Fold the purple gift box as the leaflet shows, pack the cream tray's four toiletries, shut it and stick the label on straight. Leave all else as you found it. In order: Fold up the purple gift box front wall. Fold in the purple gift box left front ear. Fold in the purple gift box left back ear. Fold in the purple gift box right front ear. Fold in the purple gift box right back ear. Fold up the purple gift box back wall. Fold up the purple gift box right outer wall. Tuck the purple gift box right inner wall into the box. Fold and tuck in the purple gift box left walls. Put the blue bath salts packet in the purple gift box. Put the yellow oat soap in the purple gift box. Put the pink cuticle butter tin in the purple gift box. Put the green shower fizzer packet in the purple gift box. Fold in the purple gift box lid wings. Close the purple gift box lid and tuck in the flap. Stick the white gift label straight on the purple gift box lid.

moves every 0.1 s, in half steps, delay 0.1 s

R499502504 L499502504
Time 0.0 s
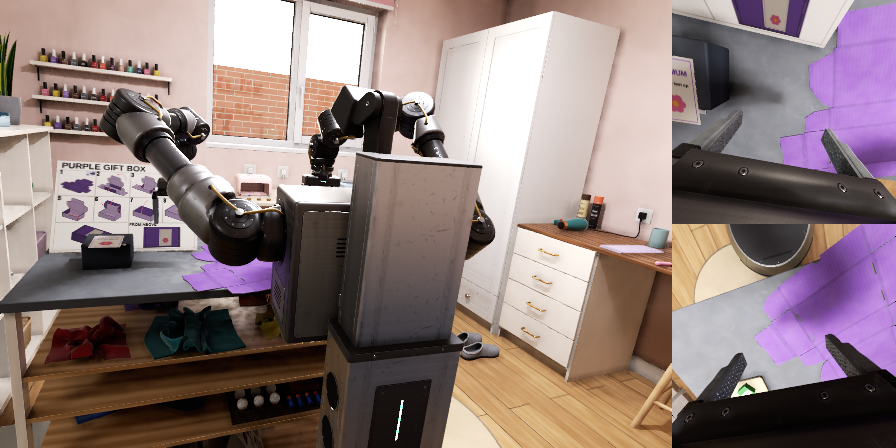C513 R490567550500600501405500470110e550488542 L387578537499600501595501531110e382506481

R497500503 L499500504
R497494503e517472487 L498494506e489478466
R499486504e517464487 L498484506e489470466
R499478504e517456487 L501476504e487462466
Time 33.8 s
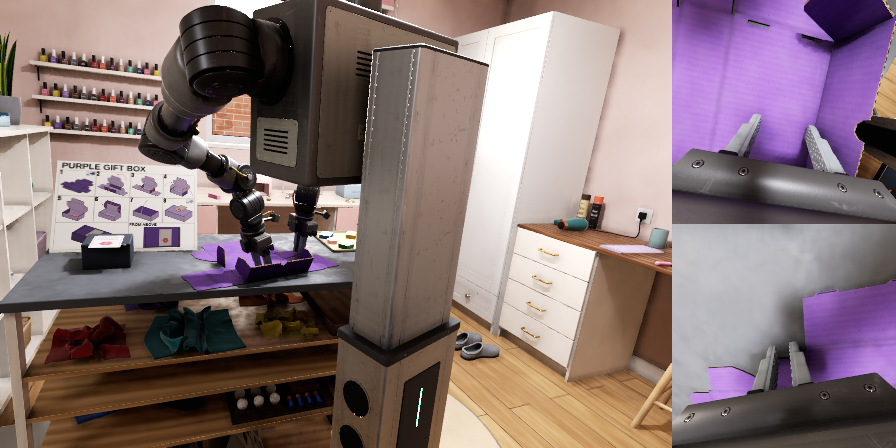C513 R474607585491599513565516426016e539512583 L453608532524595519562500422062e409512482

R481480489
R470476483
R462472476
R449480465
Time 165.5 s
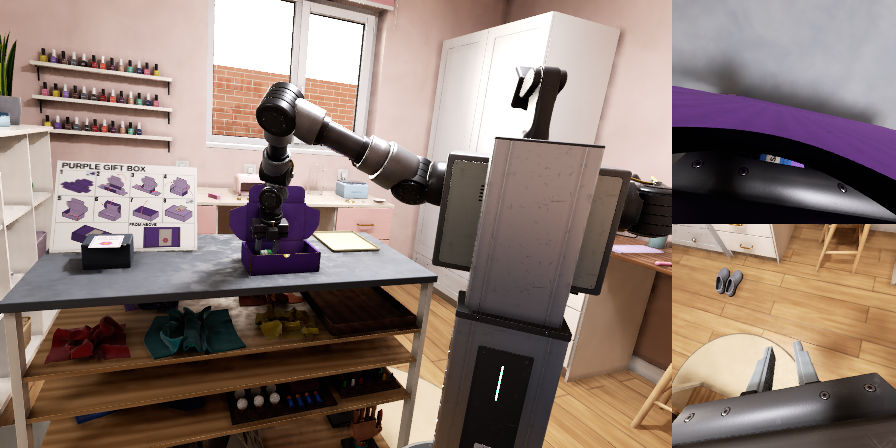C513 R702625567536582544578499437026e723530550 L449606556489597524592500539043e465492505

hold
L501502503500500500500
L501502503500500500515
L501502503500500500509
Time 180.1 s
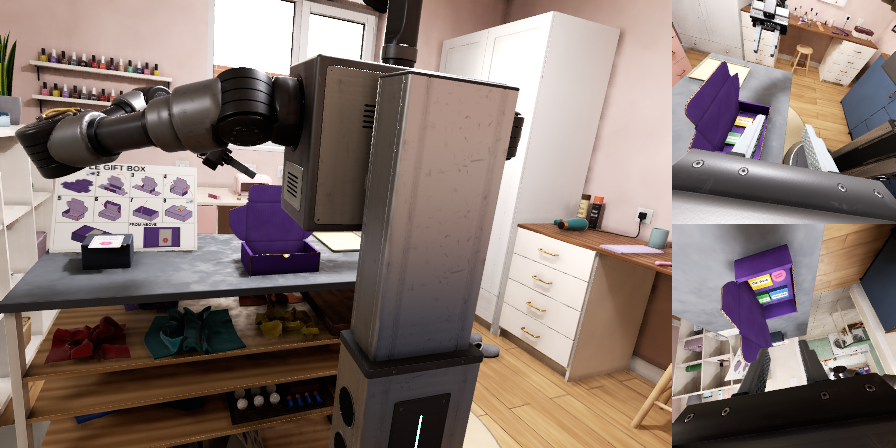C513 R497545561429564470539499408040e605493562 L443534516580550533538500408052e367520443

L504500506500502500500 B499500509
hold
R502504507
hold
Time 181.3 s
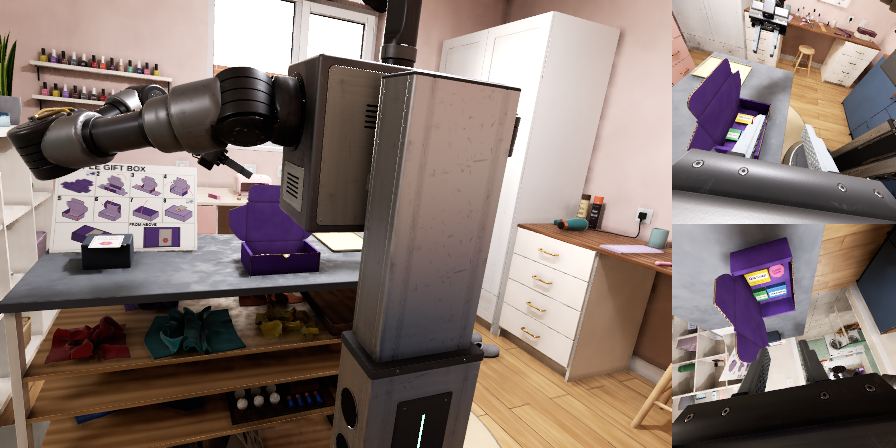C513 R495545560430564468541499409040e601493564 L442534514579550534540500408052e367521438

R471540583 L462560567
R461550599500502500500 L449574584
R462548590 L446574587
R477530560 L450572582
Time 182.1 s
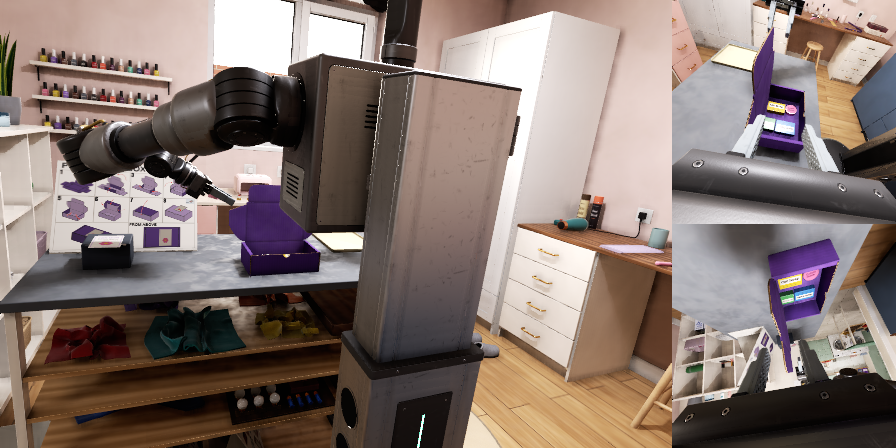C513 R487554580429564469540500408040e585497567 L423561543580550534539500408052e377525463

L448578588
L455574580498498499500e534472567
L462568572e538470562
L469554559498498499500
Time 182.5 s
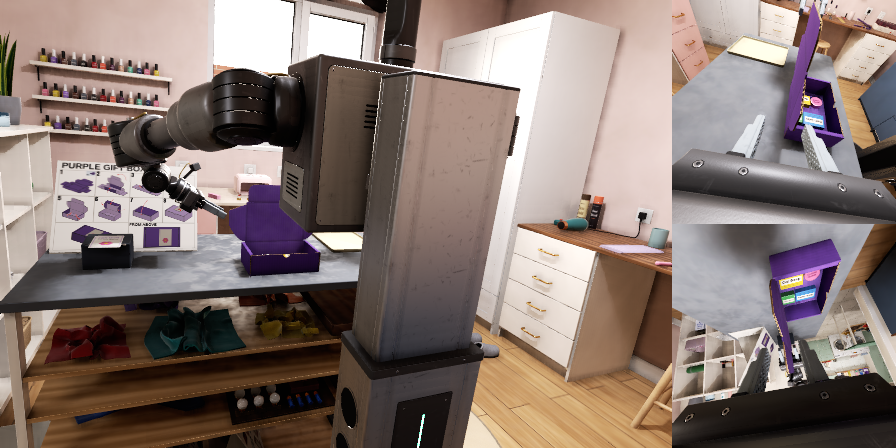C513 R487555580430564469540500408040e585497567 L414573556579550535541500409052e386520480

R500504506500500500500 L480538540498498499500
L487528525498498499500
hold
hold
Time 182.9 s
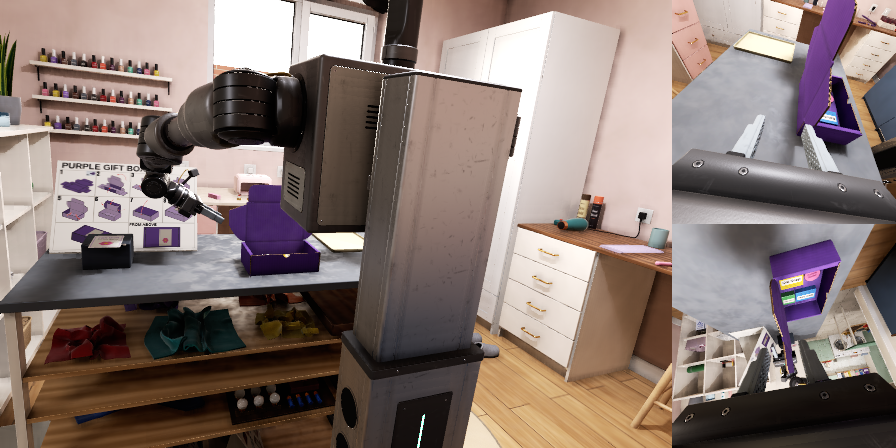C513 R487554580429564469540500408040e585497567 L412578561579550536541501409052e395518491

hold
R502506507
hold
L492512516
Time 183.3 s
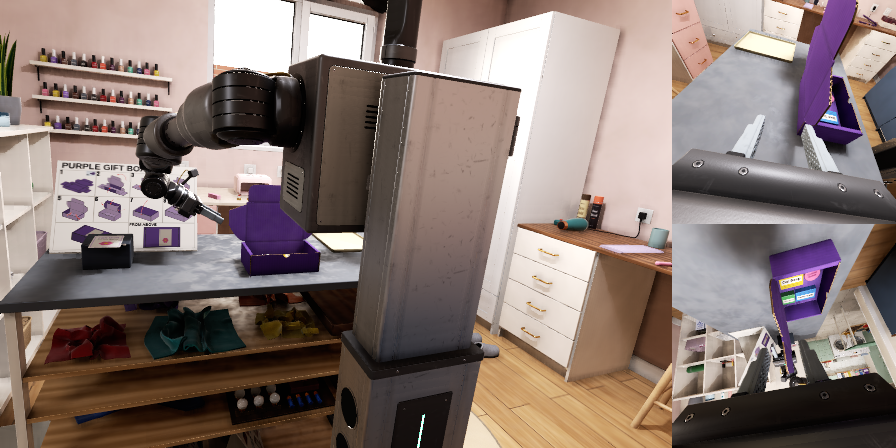C513 R487554580429564469540500408040e585497567 L412578561579550536541501409052e395518491

hold
hold
hold
hold
R502504505 L496514518
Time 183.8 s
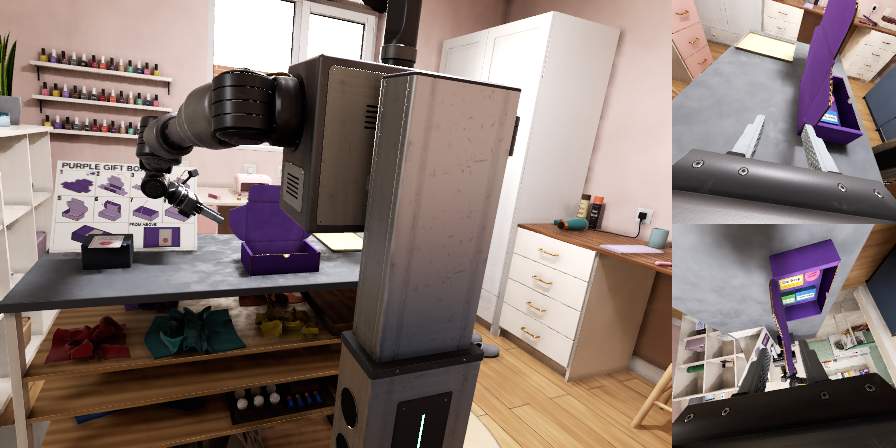C513 R487554580429564469540500408040e585497567 L412578561579550536541501409052e395518491

hold
R502504507
hold
hold
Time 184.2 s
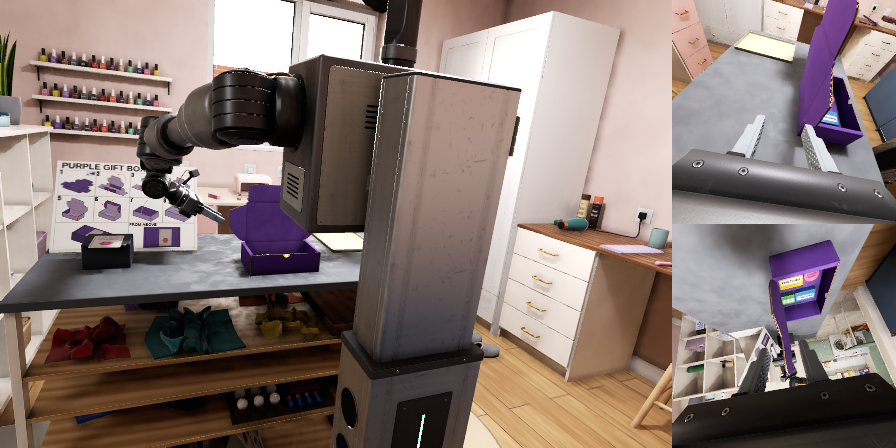C513 R487554580429564469540500408040e585497567 L412578561579550536541501409052e395518491

R476526496500500500494
R454546486500500500488e493510502
R443556480
R442556484500500500494 L497514514
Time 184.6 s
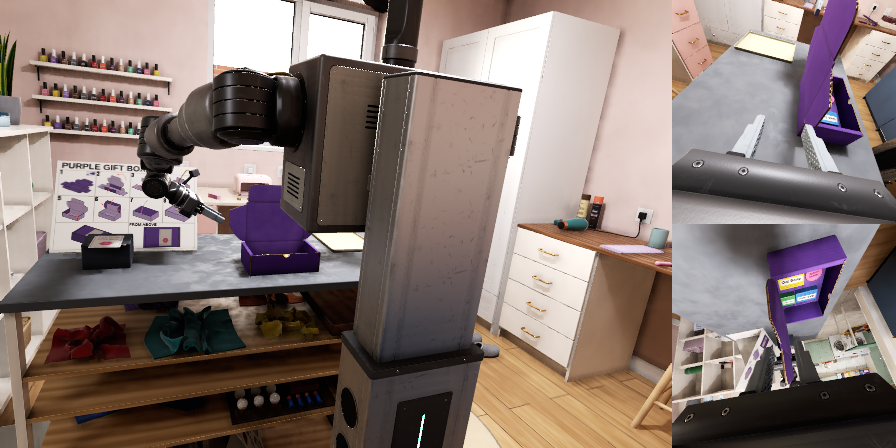C513 R481560577429564469540501408028e582500567 L412578561579551536541501409052e395518491

R443558482 L525514509497500497500
R448552484500500500478 L549510500495502496500
R467534491 L547504487497504497500
L533502473
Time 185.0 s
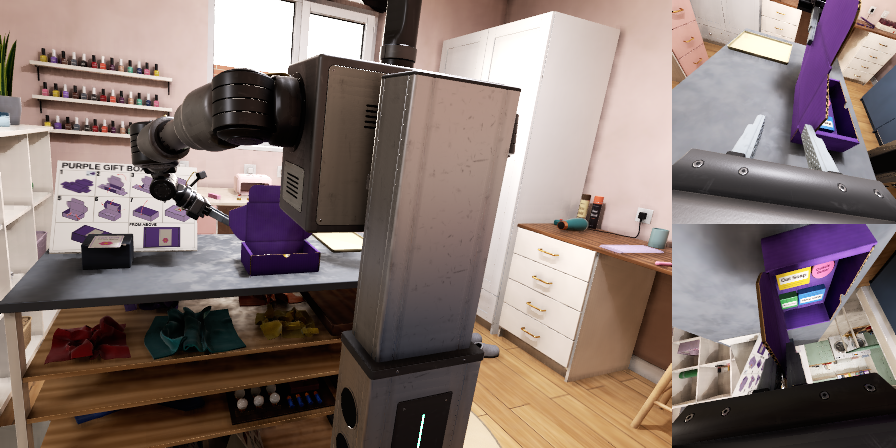C513 R470570572430564469541500409003e571507566 L420578560579550534540499408052e393520487

L533504471
L543502479e457552411
L554502491
L560502504501502498492
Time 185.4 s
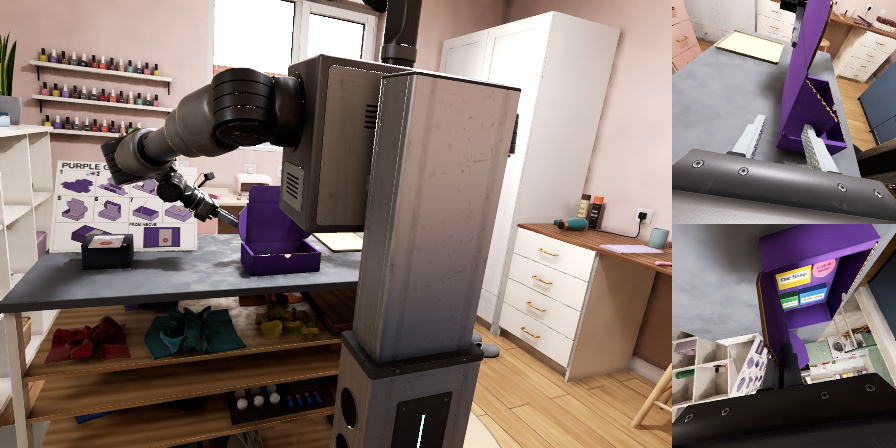C513 R470570572430564468542500409002e570508566 L428578553579550534540499408051e386528475

L560504521
L556506534499500497463
L548506544
L538506543
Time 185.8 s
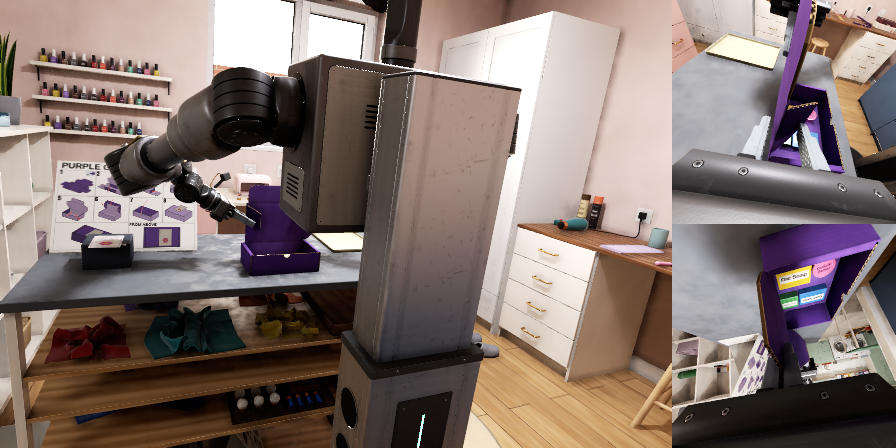C513 R470570572429564469540501408002e570508566 L439577556579550534540500408031e388533475

L521506531
hold
hold
L499508508498500499485
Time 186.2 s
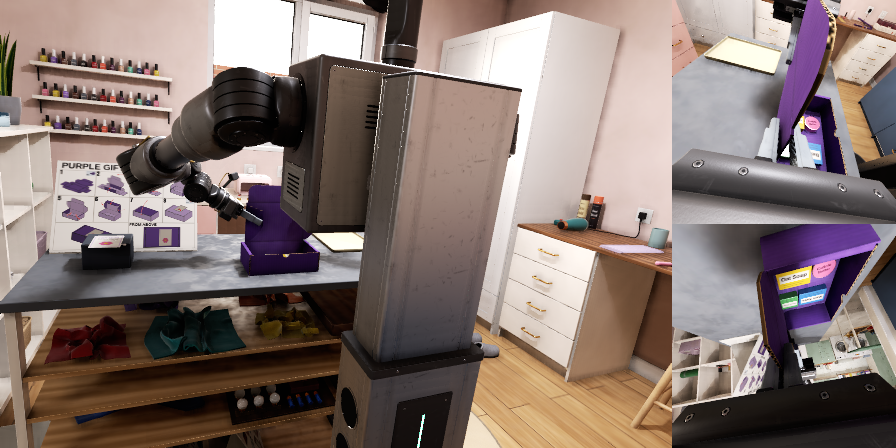C513 R470570572429564470540501408002e570508566 L443577560580550534540499408015e391533480

hold
hold
hold
hold
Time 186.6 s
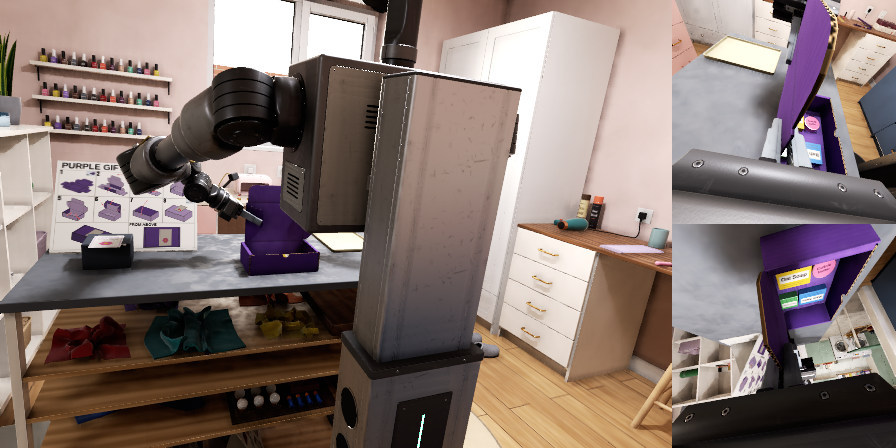C513 R470570572429564470540501408002e570508566 L443577560580550533539499408008e391533480

hold
R499508504498500499522
hold
hold
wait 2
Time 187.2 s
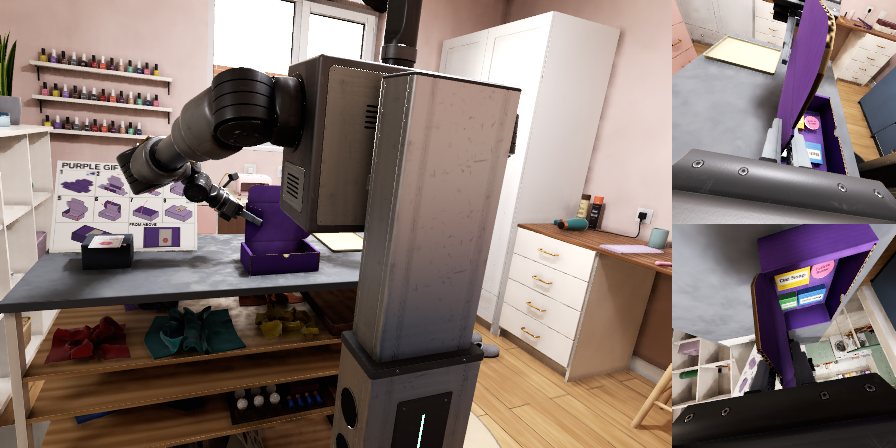C513 R470571572429564469540500408024e570508566 L443577560580550534539499408008e391533480

hold
R514492514
R540468525
R561450536
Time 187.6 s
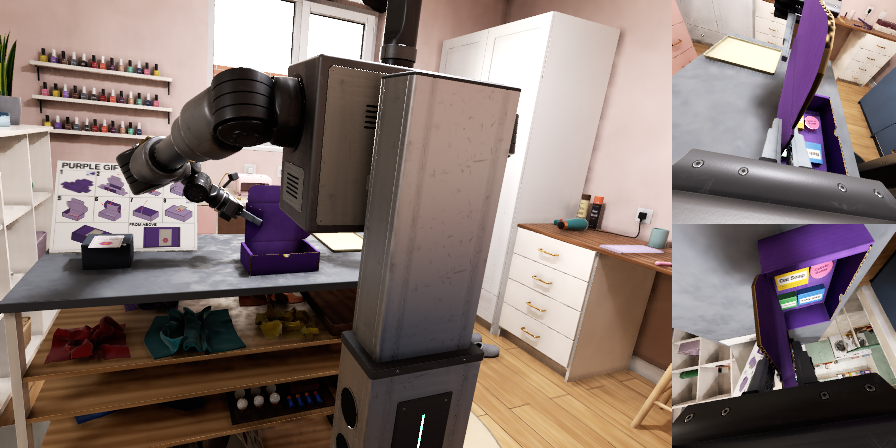C513 R472569573429564469540500408024e571508566 L443577560580550534540499408008e391533480

R568448541
R561470549496498505515
R550504564493498514500e556496498
R539536575491500520525
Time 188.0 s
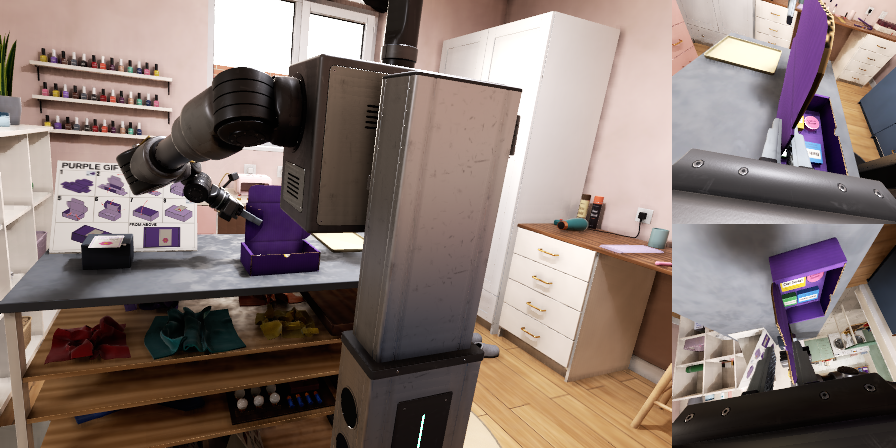C513 R485559581428561468540500408030e582501567 L443577560580550534540499408008e391533480

R530556576490500518500
R516572563491500514500
R496584541
R488576523499502502500
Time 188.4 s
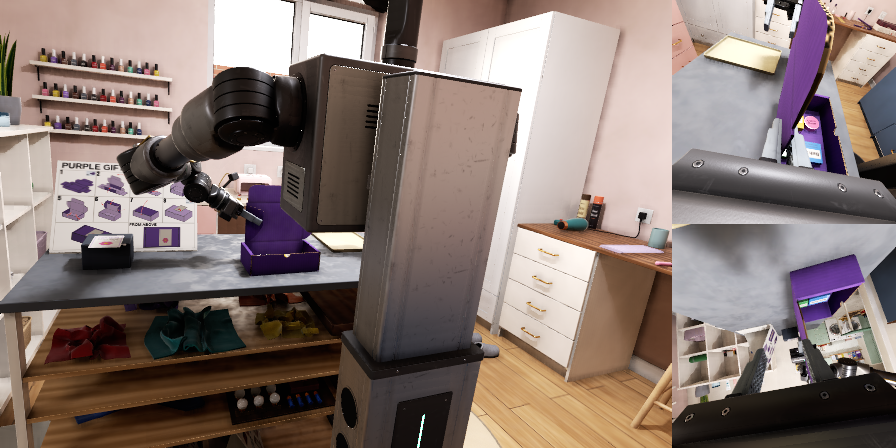C513 R491570594421550465541500409049e578511566 L443577560580550534540499408008e391533480

R490548516
R495524513
hold
hold
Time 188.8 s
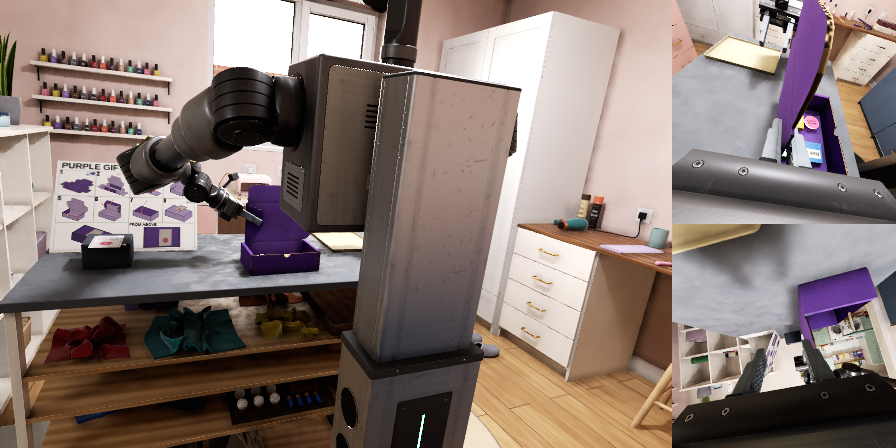C513 R489578595421550466540500408049e571518564 L443577560580550534540499408008e391533480

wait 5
R499510510
hold
hold
R474510491498496499500
R451510470498494499500
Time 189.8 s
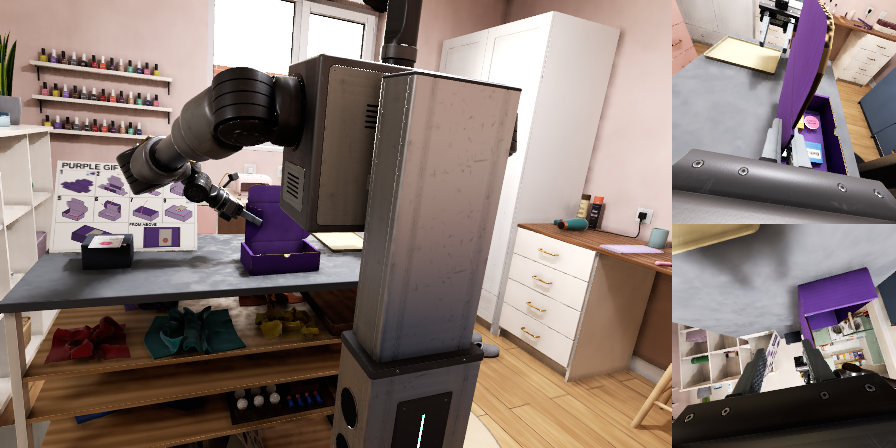C513 R489578595421550466540500408049e571517564 L443577560580550534540499408008e391533480

R466508458
R498506457
R508504454 L499508508500500500500
R498502451497498501500
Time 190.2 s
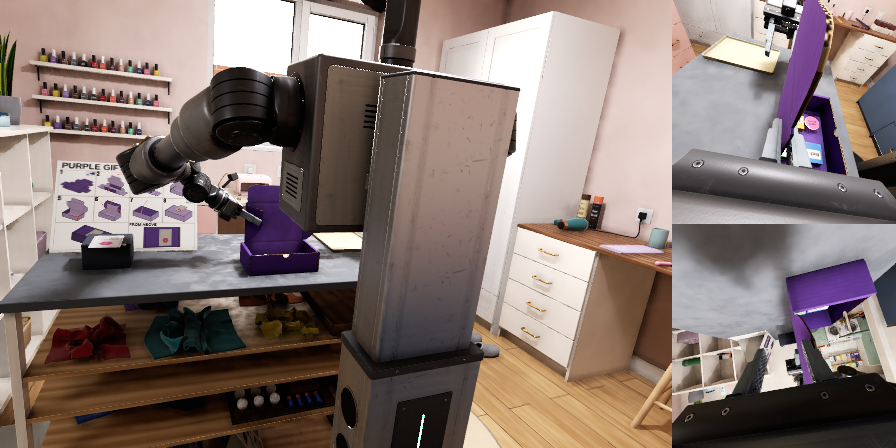C513 R484578584422551464542500409049e575518564 L443577560580550533538499408008e392533480

R479502452
R460504456497498501496e530494500
R445506468
R438506483500498500465
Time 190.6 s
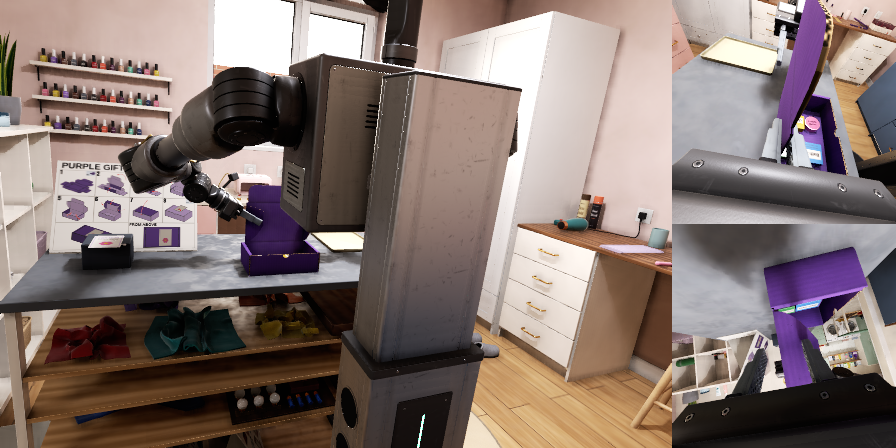C513 R478577573422550463543500409048e578519564 L443577560580550533538499408008e392533480

R441508494
R448508503
R467508503497500501500
hold
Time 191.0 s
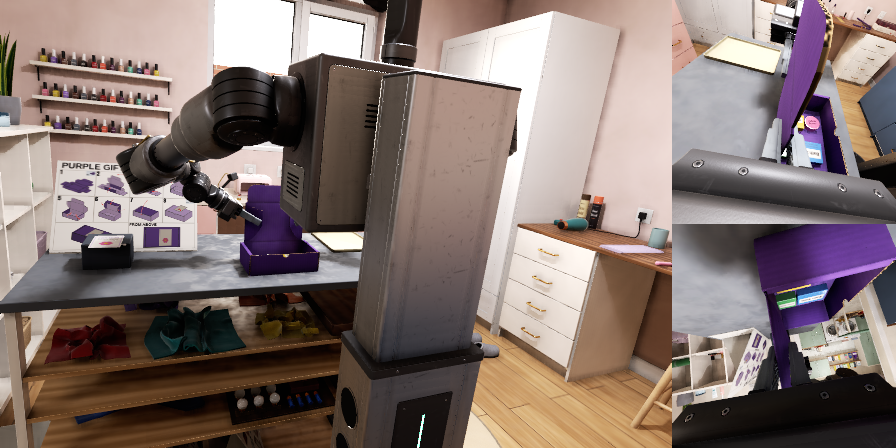C513 R468577571422550462543500410014e570520563 L443577560580550534539499408008e391533480

hold
R497506508500500500493
R497506508500500500493
R497506508500500500493
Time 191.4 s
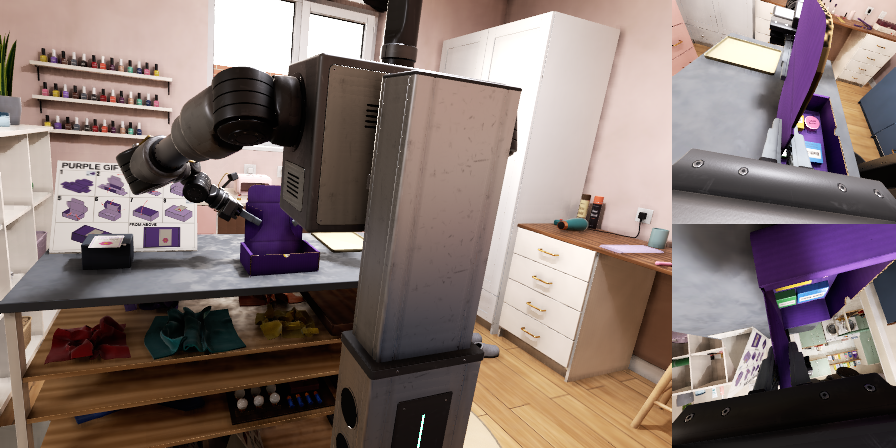C513 R468577571422550463543500410009e570520563 L443577560580550534539499408008e391533480

hold
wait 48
L496504488500500500536
L486498468
L452490456
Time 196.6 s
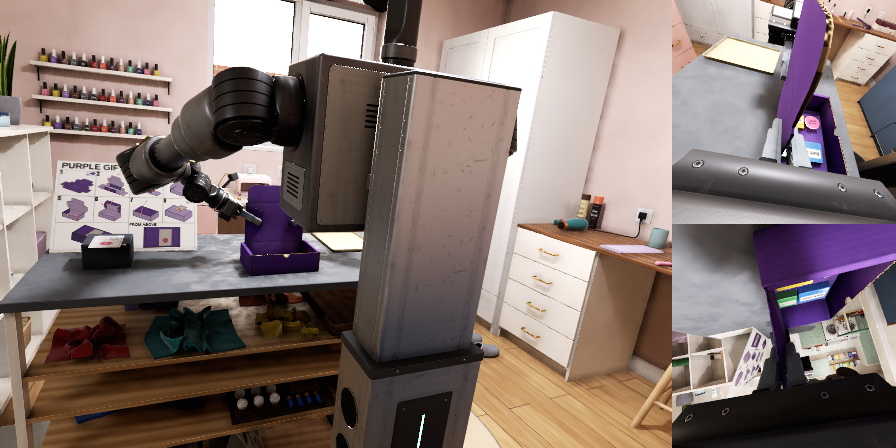C513 R467577571422550462544500410008e569520563 L443577559580550534539500408008e391533478

L416480460497500501500
L413464476495500507500
L431448497492500516500
L465436522487500525500e470424496
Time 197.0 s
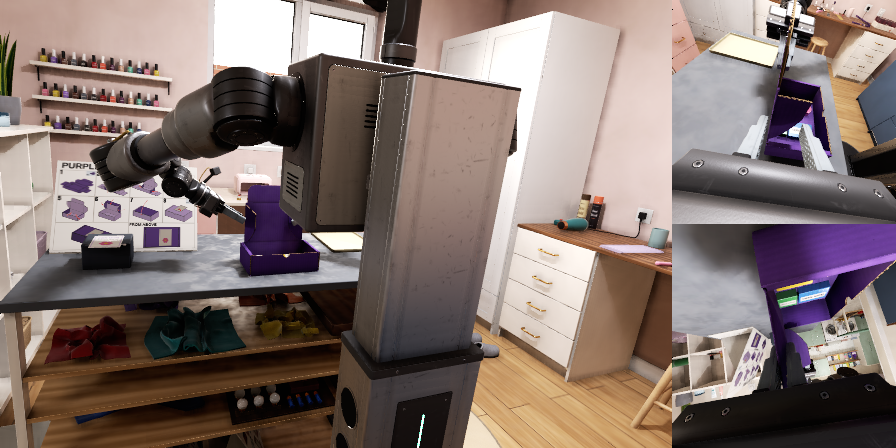C513 R467577571422550463543500410008e569520563 L429572550579552534540499408044e382529470

L492428540484500533500e483402519
L510426550484500535500e496384530
L517426555484498535500e510376539
L534438561486498527500e525388543
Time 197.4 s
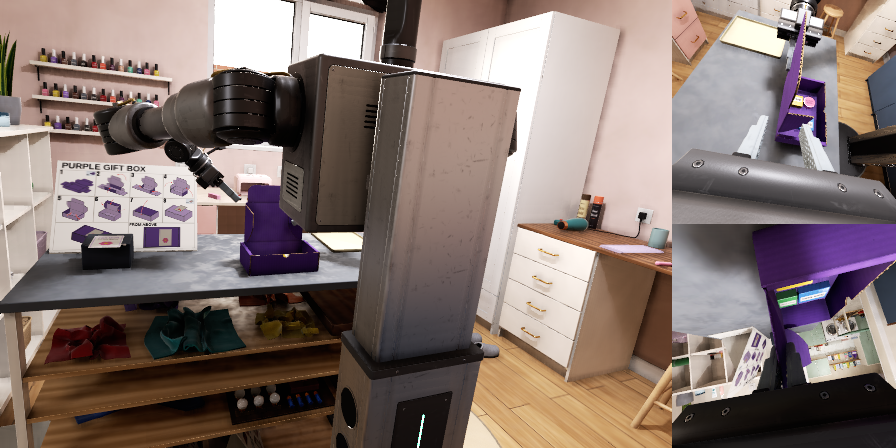C513 R467577571422550463543500410008e569520563 L426556555565571528540499409044e382509479

L552450569491500520500e541404546
L570468573494500511500e544434543
L580480575
L585486572
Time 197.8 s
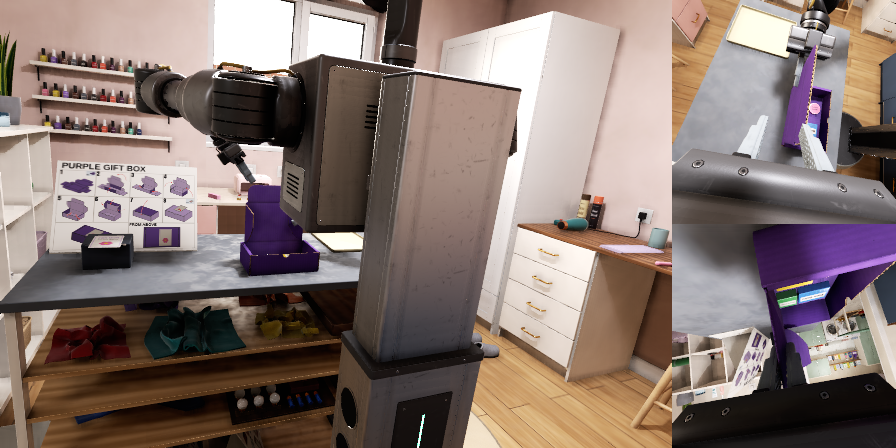C513 R468577571422550463543500410008e569520563 L436545567553581523541499409044e395490494

L576490567
L549496547
L522500527
L505504515
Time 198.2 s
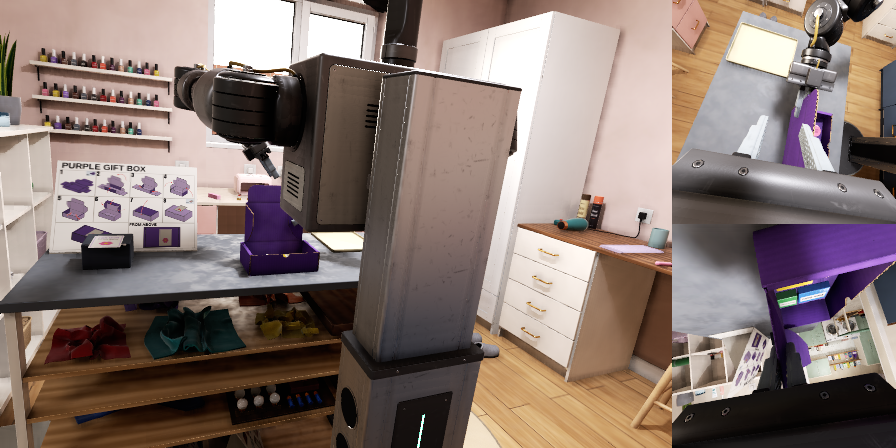C513 R468577571422550463543500410008e569520563 L451541579553581523542499409044e411487505

hold
hold
L500506511497500501500
hold
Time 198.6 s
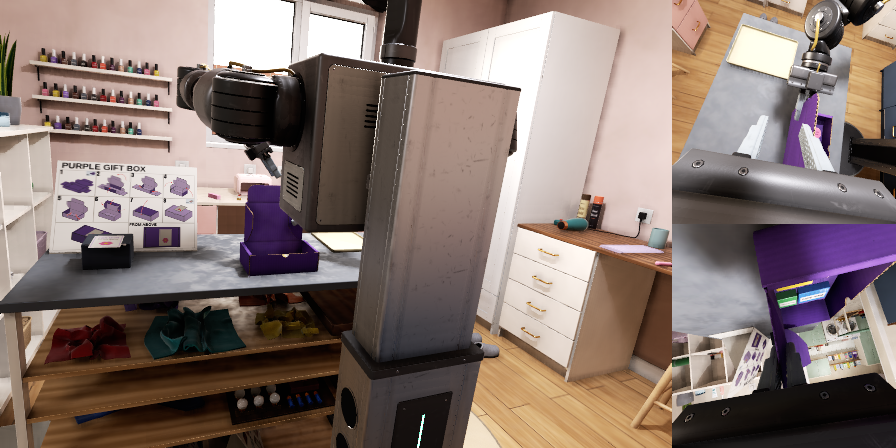C513 R467577571422550463543500410008e569520563 L452541579553581524542499409044e412486506

hold
hold
hold
L509538499500502500500
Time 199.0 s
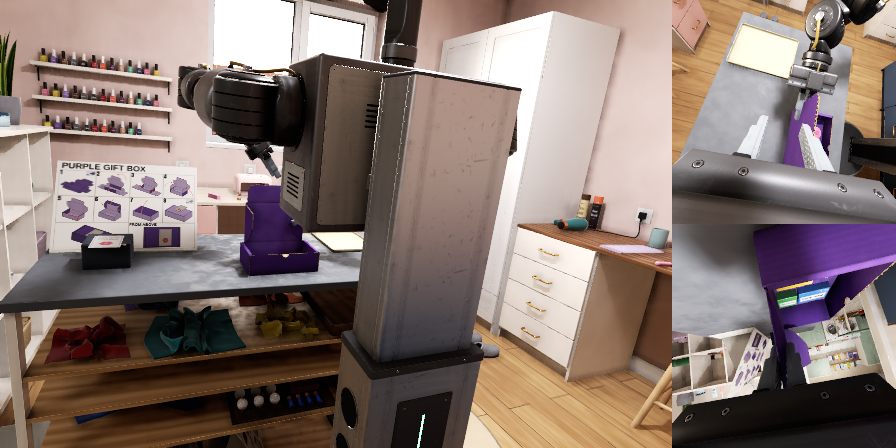C513 R468577571422550463543500410008e569520563 L452541579552582524542499409044e412486506

L517564487
L522554467498502499500
L524526455
L523524453500502500503
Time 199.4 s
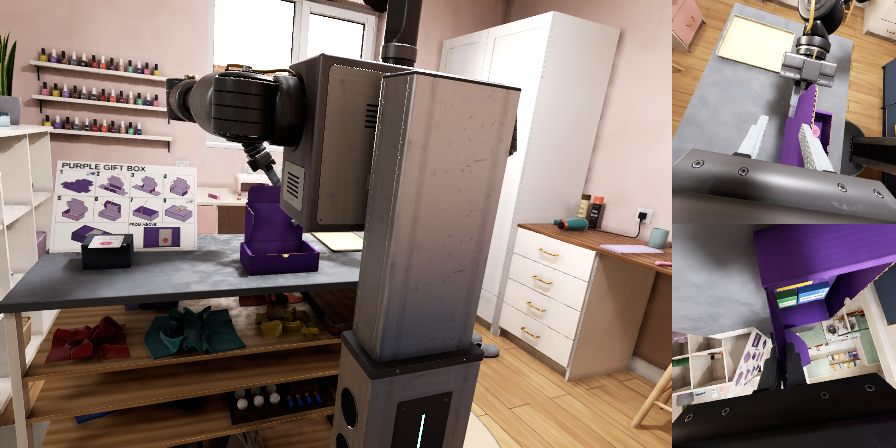C513 R468578571422550463543500410009e570520563 L456550572552582524541500409043e403495501

L522538455498502499503
R496504511498502499495 L518550466
R495504513496502499495 L512560479497502501496
R498504512497502501495 L505558493e473520476
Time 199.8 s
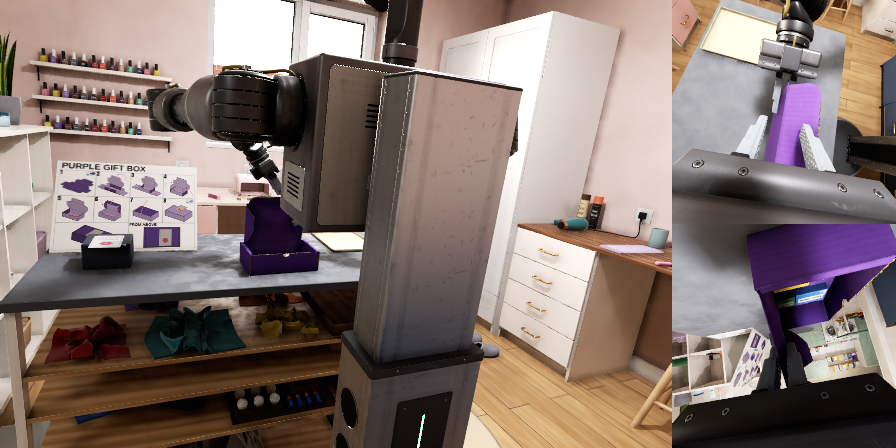C513 R468578570422550463544501410009e569520563 L460556564553582524541500409042e398500497

R500504511497504501521 L501552503
R520500509 L501538504
R545496511496502499500 L501522504497500501500
R569490522
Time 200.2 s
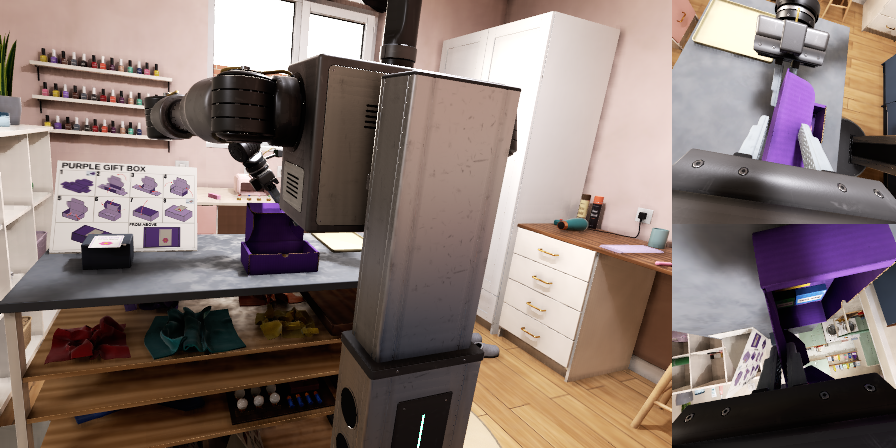C513 R470577571422550463543501410016e571520563 L460563563553581523540500409042e397505496

R579492528
R574498507
R561506472e602482493
R543518443
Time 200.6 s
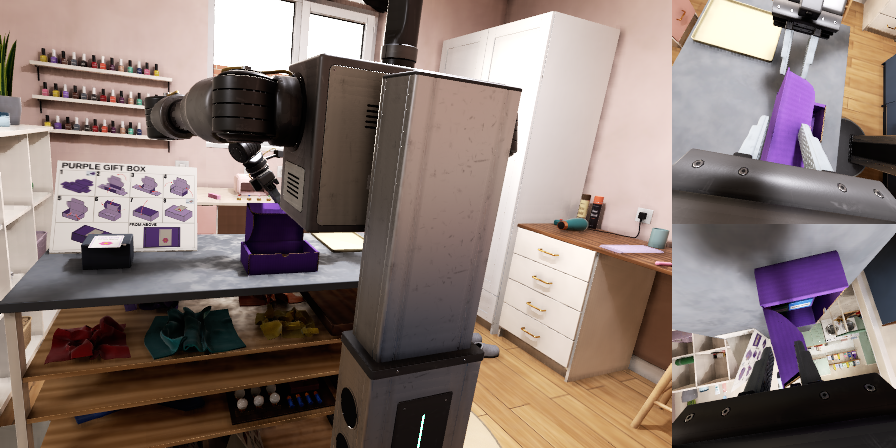C513 R486575572422550463543500410030e585517564 L460563563553582523541500409042e397505496

R531530430497500501500
R521548435496502505503
R513554451
R507544473497502503500
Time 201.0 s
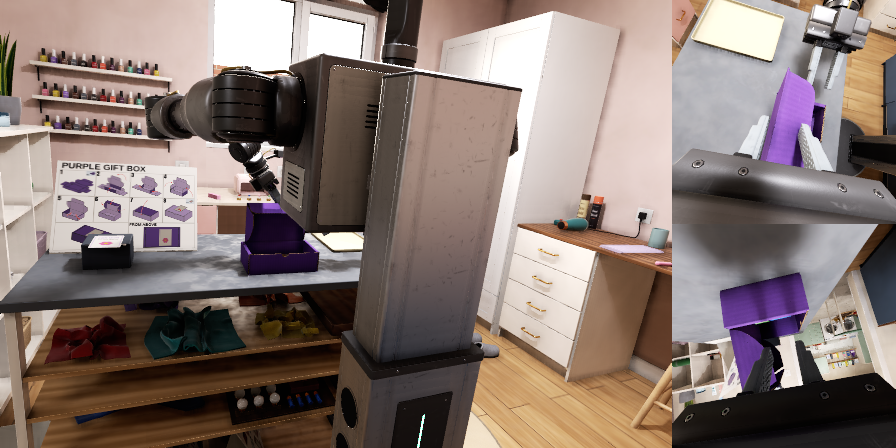C513 R492581557420548463542500409033e598521561 L460563563553582523541500409042e397505496

R501524490
R499512502499500502500
hold
hold
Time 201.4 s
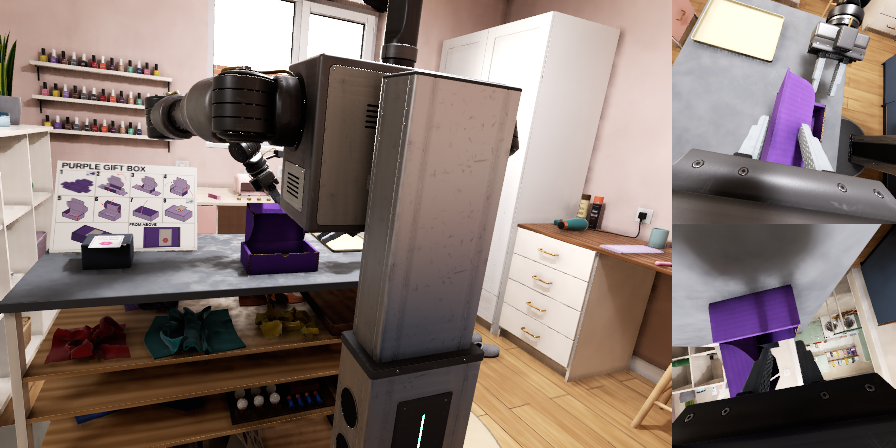C513 R493585554419547463541500409033e600526559 L460563563553582523541500409042e397505496

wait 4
R500506506
hold
R500506506
hold
hold
R485520501500504500500
R472534495500506500500
